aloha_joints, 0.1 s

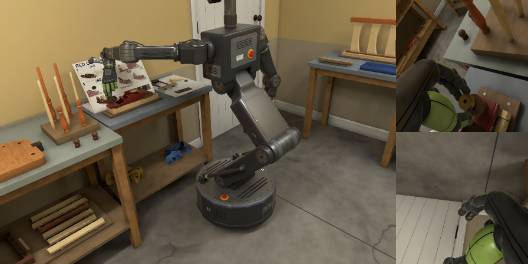R joints -10 26 -70 51 -68 -64 -11, 181 -361 435, 81 -59 4, 15 13 -98, 70, tips 15 5 124, 24 89 125, 6 90 126, -10 40 66, -22 39 60. L joints 99 55 -111 68 82 -113 150, 449 514 878, -1 1 -100, 78 -63 -2, 21, tips 15 -28 124, 24 -66 125, 7 -63 126, -10 -40 66, -21 -39 60. Torso joints 341. Base. Camera -1033 1173 1443, 67 -57 -48, -68 -73 -7
[1.728, 0.959, -1.939, 1.181, 1.426, -1.968, 2.615, 0.22, 0.015, -0.028, 0.124, 0.024, -0.066, 0.125, 0.007, -0.063, 0.126, -0.010, -0.040, 0.066, -0.021, -0.039, 0.060, -0.182, 0.456, -1.222, 0.887, -1.179, -1.117, -0.197, 0.73, 0.015, 0.005, 0.124, 0.024, 0.089, 0.125, 0.006, 0.090, 0.126, -0.010, 0.040, 0.066, -0.022, 0.039, 0.060, 0.341, 0.000, 0.000, 0.000]

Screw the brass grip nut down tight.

[1.770, 0.982, -1.994, 1.253, 1.406, -1.924, 2.549, 0.06, 0.015, -0.034, 0.123, 0.023, -0.059, 0.124, 0.007, -0.060, 0.124, -0.010, -0.040, 0.064, -0.021, -0.039, 0.058, -0.182, 0.455, -1.222, 0.886, -1.179, -1.117, -0.196, 0.72, 0.015, 0.004, 0.125, 0.024, 0.089, 0.126, 0.006, 0.090, 0.126, -0.010, 0.040, 0.066, -0.021, 0.039, 0.060, 0.341, 0.000, 0.000, 0.000]
